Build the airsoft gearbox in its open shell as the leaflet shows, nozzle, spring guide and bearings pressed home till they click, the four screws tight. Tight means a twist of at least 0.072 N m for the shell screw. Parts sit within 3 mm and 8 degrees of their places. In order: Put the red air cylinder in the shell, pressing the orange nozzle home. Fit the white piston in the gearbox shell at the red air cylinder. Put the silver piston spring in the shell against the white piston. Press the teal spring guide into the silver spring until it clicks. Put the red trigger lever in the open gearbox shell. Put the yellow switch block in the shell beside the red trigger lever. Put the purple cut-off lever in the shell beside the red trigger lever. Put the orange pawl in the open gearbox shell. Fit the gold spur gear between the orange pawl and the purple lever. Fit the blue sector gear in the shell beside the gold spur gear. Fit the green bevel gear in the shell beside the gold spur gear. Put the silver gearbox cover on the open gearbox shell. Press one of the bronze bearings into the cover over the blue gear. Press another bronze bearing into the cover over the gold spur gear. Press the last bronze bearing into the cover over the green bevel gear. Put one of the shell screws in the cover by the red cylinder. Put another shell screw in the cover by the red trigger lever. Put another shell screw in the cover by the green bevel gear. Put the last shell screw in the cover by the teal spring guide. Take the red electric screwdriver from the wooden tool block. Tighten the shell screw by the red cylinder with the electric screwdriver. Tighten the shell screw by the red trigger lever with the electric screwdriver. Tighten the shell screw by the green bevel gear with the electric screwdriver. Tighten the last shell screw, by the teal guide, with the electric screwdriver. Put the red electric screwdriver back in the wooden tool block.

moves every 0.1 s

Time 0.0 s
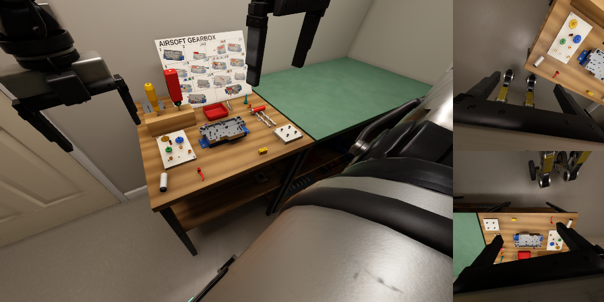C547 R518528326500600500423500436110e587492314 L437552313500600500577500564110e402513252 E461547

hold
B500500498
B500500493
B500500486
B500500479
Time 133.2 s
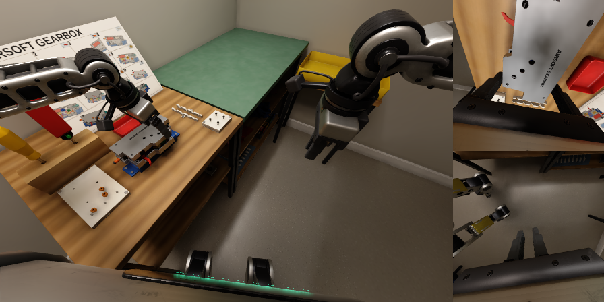C552 R545574311500600500536500593018e610521280 L440591347513597522415500553098e381535285 E506552

L500505500
L500504500
L500503499
L500503499
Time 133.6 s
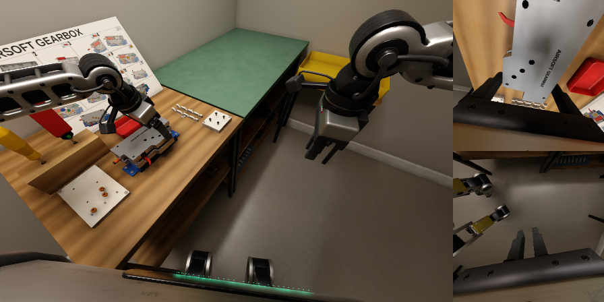C552 R545574311500600500536500593018e610521280 L440593347513597522415499553098e381535285 E506552

L500503499
L499503500
L500502500
L500502501
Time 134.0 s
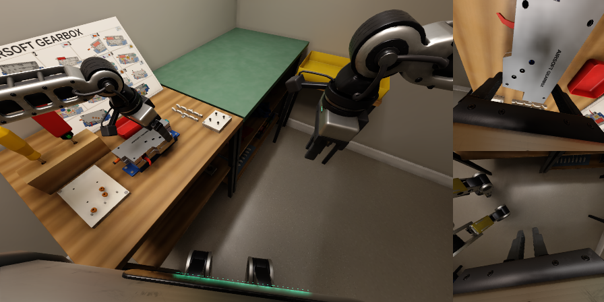C552 R545574311500600500536500593018e610521280 L440595347513597522415499553098e381536285 E506552

hold
L500501500
hold
hold
L500501500500500500510
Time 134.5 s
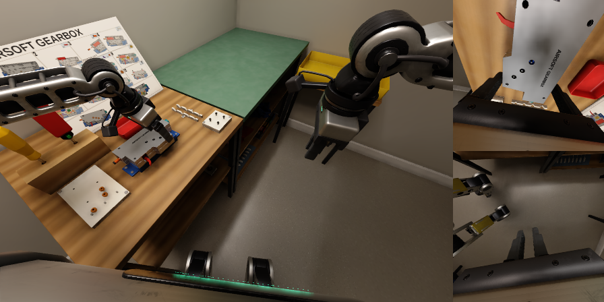C552 R545574311500600500536500593018e610521280 L440595347513597522415500552098e381536285 E506552

hold
hold
hold
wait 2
L500490500
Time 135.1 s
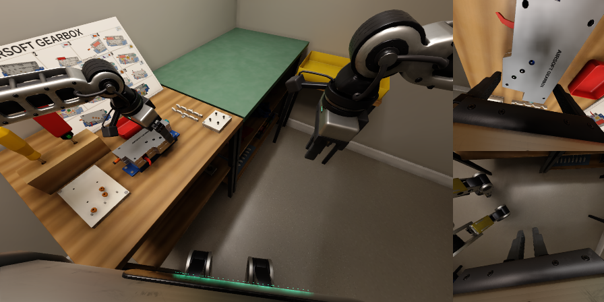C552 R545574311500600500536500593018e610521280 L440596347513597522415500552108e381536285 E506552

L503480497499500501460
L515477485492497505460
L527481473484495508460
L528489472484495509471
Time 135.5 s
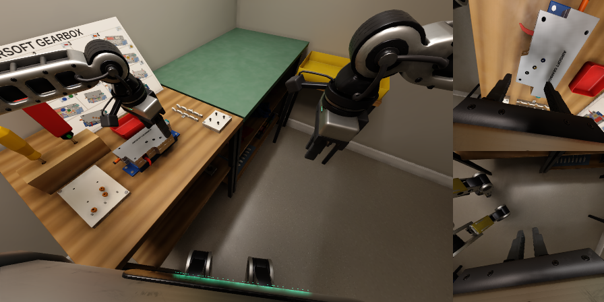C552 R545574311500600500536500593018e610521280 L446587341507599512413500549068e385534291 E506552

L521496478488497507500
L511500488493498504500
L504500496
hold
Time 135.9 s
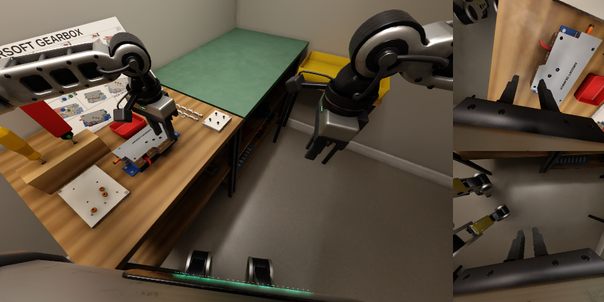C552 R545574311500600500536500593018e610521280 L451586335500600500411500546040e390534297 E506552

hold
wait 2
L500491500
L500481500
L500476500
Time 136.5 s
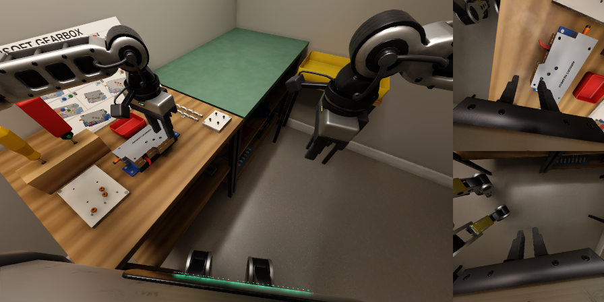C552 R545574311500600500536500593018e610521280 L451582335500600500411500546040e390532297 E506552

L500478500
L500486500
hold
hold
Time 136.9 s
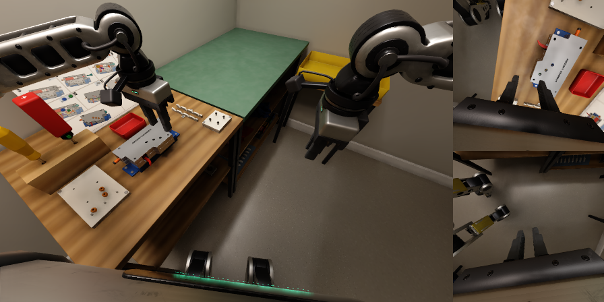C552 R545574311500600500536500593018e610521280 L451576335500600500411500546040e391530297 E506552

hold
B499500496
B498500486
B496500472
L501499500 B494500458
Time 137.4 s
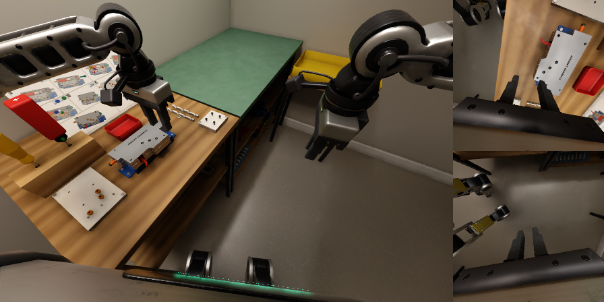C552 R545574311500600500536500593018e610521280 L452576335500600500411500546040e391530297 E506552

R501500499 B493500445
L501499500 B492501435
R501500500 L501500500 B491501429
L501500500 B490501427
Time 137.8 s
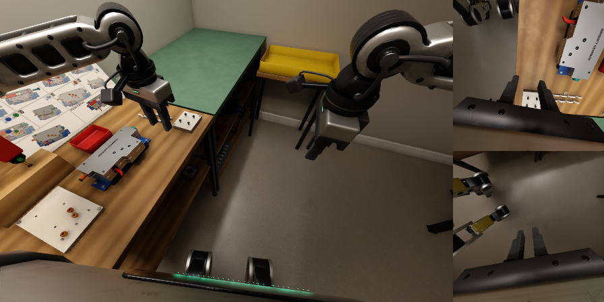C552 R545574311500600500536500593018e610521279 L452576335500600500411500546040e391530297 E506552

B490500427
B490500430
B491501437
B493501447
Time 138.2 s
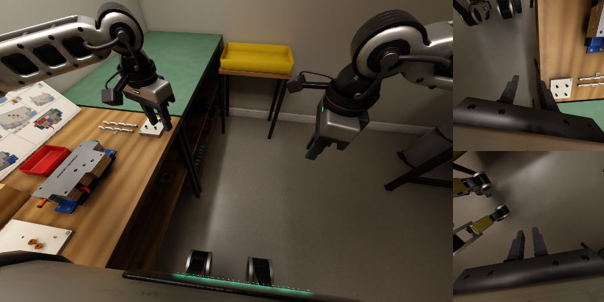C552 R545574311500600500536500593018e610521279 L452576335500600500411500546040e391530297 E506552

R499500500 B495500459
L499501500 B497500473
L499500500 B499500488
R498500501 L498500500 B506500498
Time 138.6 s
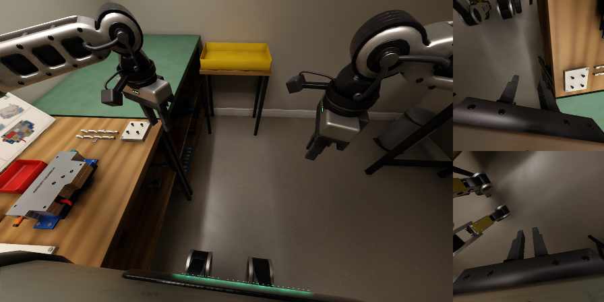C552 R545574311500600500536500593018e610521280 L452576335500600500411500546040e391530297 E506552

B517500501
B531500501
B543500500
B553500500
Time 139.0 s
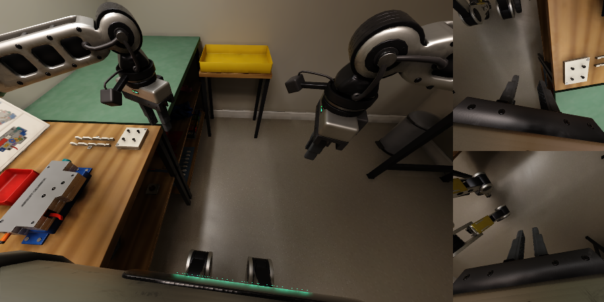C552 R544574311500600500536500593018e610521280 L452576335500600501411500546040e391530297 E506552

B560500500
B564500501
B564500501
B562500501
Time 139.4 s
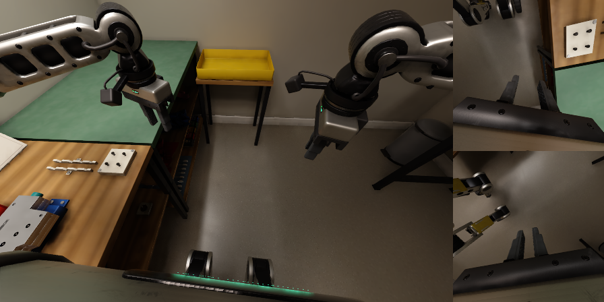C552 R544574311500600500536500593018e609521280 L452576335500600500411500546040e391530297 E506552

B557500500
B549500500
B538500500
B526500501
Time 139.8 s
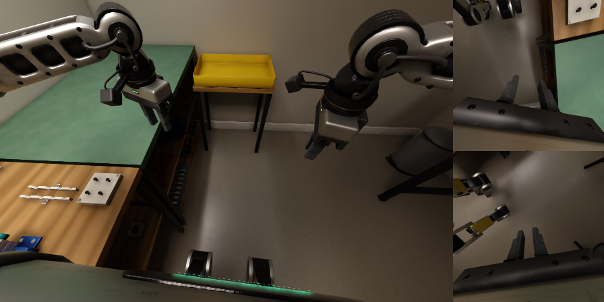C552 R544574311500600500536500593018e609521279 L452576335500600500411500546040e391530297 E506552

R500499498 B513500501
B503500502
B499500507
B499500515
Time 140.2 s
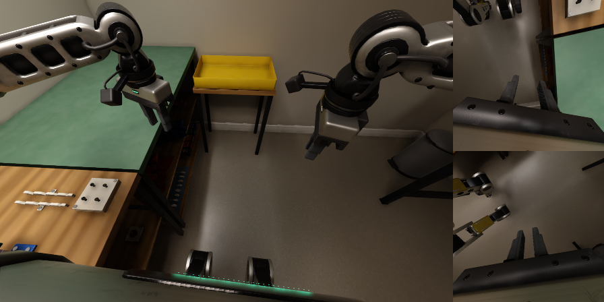C552 R545574311500600500536500593018e609521280 L452576335500600500411500546040e391530297 E506552

B501500523
L499501500 B502500530
B502500536
R499500501 B501500543
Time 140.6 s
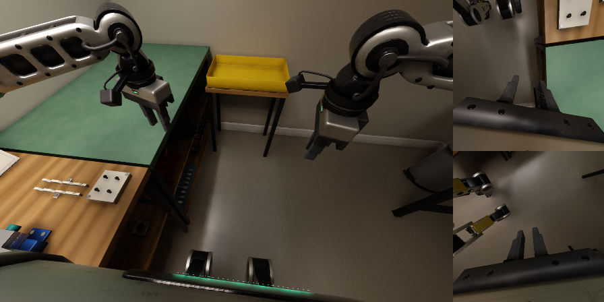C552 R545574311500600500536500593018e610521280 L451576335500600500411500546040e391530297 E506552

B501500549
L499500500 B502500555
B502500560
B502500566
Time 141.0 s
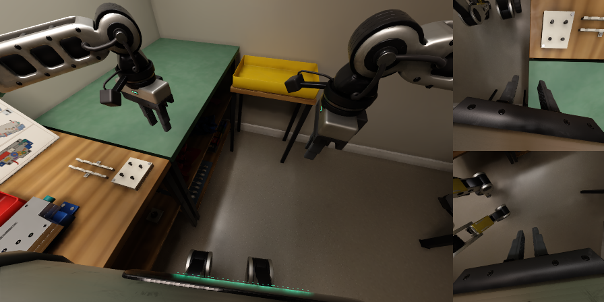C552 R544574311500600500536500593018e609521280 L451576335500600500411500546040e390530297 E506552

B502500570
B502500574
B502500577
B503500581
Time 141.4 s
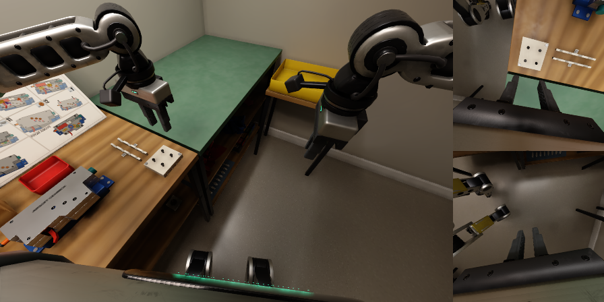C552 R544574311500600500536500593018e609521280 L451576335500600500411500546040e390530297 E506552

L499500499 B503501583
B503501585
R499500500 B502500585
B502500586
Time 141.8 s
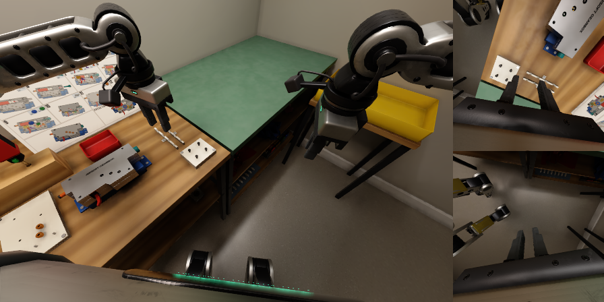C552 R544574311500600500536500593018e609521280 L451576335500600500411500546040e390530297 E506552

B502500586
B503500585
B503500584
B502500582
